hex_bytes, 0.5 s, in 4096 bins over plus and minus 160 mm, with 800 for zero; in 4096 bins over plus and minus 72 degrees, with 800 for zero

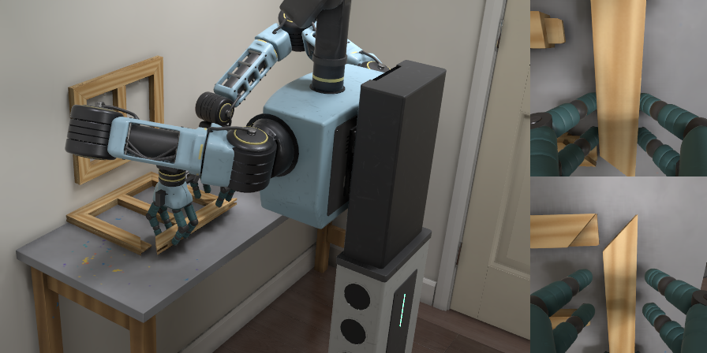R -83 900 1665, 0 100 -1, 82 0 -57, 46, tips 19 -31 131, 19 31 131, -19 31 131, -19 -32 131. L -167 933 1536, 0 100 0, 83 0 -56, 29, tips 19 22 130, 19 -23 131, -19 -23 131, -19 23 130. Base. Camera 967, 2 45 89, 100 -5 0

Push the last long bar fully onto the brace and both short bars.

7FF8028678008008009508008008008008008008008008008008008007FE7C4891800800800DE5800800800800800800800800800800800800800800800
